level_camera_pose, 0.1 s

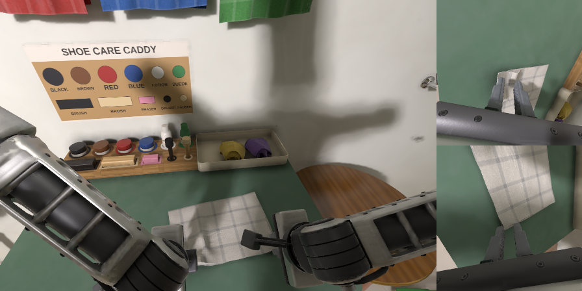R 125 436 231, -6 87 49, -11 -50 86, 18. L -85 438 203, -6 87 49, -11 -49 87, 18. Base. Head -10 37. Camera 1265, 0 60 80, 100 0 0
R531609308494587549489450586018 L479609301494587549489451587018 B500500500 E500500

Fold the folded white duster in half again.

R531609308494587549489450586044 L479609301494587549490451587044
